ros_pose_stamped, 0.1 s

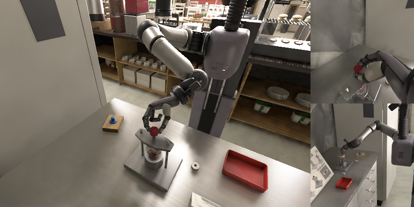R 603 -87 177, 74 18 -64, 24 -97 0, 19, tips 12 23 104, 20 54 105, 5 54 105, -8 34 54. Base. Camera 888 68 510, -71 -38 -59, -48 87 2
pose: {position: {x: 0.6030, y: -0.0869, z: 0.1770}, orientation: {x: -0.900, y: -0.107, z: -0.420, w: 0.051}}
gripper: {position: 0.0186}
thumb: {thumb_x: 0.0123, thumb_y: 0.0229, thumb_z: 0.1039}
index: {index_x: 0.0199, index_y: 0.0541, index_z: 0.1051}
middle: {middle_x: 0.0053, middle_y: 0.0541, middle_z: 0.1049}
ring: {ring_x: -0.0084, ring_y: 0.0341, ring_z: 0.0535}
base: {forward: 0.0000, left: 0.0000, turn_left: 0.000}

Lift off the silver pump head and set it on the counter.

pose: {position: {x: 0.6033, y: -0.0873, z: 0.1920}, orientation: {x: -0.899, y: -0.107, z: -0.420, w: 0.051}}
gripper: {position: 0.0036}
thumb: {thumb_x: 0.0153, thumb_y: 0.0497, thumb_z: 0.0925}
index: {index_x: 0.0179, index_y: 0.0401, index_z: 0.1001}
middle: {middle_x: 0.0043, middle_y: 0.0411, middle_z: 0.0989}
ring: {ring_x: -0.0084, ring_y: 0.0341, ring_z: 0.0515}
base: {forward: -0.0002, left: 0.0001, turn_left: 0.000}
